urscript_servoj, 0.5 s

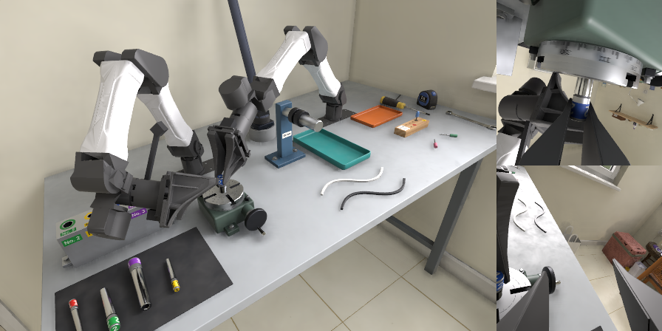R joints -43 23 108 81 15 20, 364 -352 165, 56 80 -22, 73 -35 58, 75. L joints 72 42 76 -5 104 7, 295 -304 105, 51 -77 -38, 83 55 -2, 17. Camera 819 -505 498, -74 39 -54, 52 85 -9
servoj([-0.7477, 0.4090, 1.8845, 1.4116, 0.2618, 0.3512]) # right
rq_move(1) # right
servoj([1.2553, 0.7369, 1.3183, -0.0835, 1.8142, 0.1218]) # left
rq_move(196) # left

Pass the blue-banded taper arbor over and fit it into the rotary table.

servoj([1.2551, 0.7381, 1.3597, -0.1476, 1.8092, 0.1120]) # left
rq_move(230) # left
